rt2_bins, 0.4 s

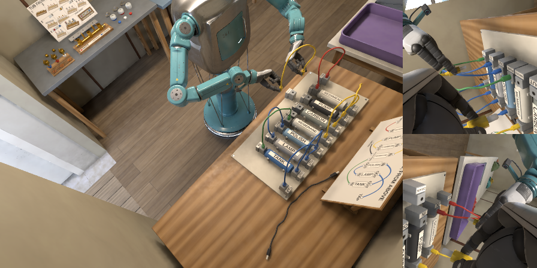R 509 -101 222, 86 14 -49, -17 99 -1, 2, tips 17 34 124, 16 59 125, 6 45 63. L 537 39 220, 85 -16 -49, 18 98 -2, 3, tips 15 -34 124, 16 -59 125, 6 -45 63. Base. Camera 872 -740 1147, -45 21 -87, 70 69 -20

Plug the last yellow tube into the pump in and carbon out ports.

0 155 128 83 127 125 128 255 128 128 128 128 128 128 128 128 128 153 129 77 127 126 128 255 128 128 128 128 128 128 128 128 128 128 128 128
